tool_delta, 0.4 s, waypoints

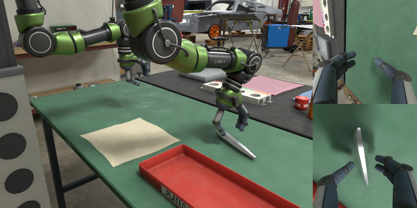R 251 392 795, 17 98 6, 93 -18 32, 48, tips 0 -33 146, 12 32 146, -12 32 146. L -76 295 1142, 44 81 39, -59 59 -55, 43, tips 0 31 146, 12 -29 146, -12 -29 146. Base. Camera 450, -1 35 94, 100 2 0

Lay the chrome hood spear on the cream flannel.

R500503536508501496499t500500500i500500500m500500500 L500500500500500500501t500500499i500500500m500500500 B500500500
